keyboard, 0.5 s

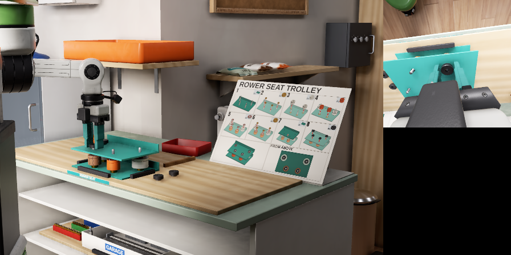R -299 358 1746, 0 100 0, -78 0 62, 35. Base. Camera 449, 0 17 98, 100 0 0

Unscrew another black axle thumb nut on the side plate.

> s1 e8 x20
